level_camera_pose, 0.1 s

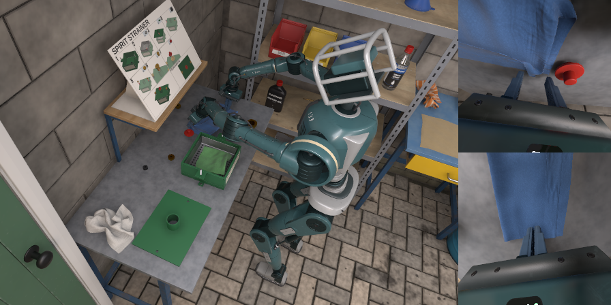R 97 1213 1334, -9 99 -8, -90 -4 44, 3. L -78 1199 1191, -36 88 29, -63 0 -78, 44. Base. Camera 1228, 7 76 64, 100 -9 0
R524803583491599492410496544003 L480800548464588529437500422044 B500500500

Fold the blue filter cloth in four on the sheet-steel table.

R524804583491599492410496544006 L480801548
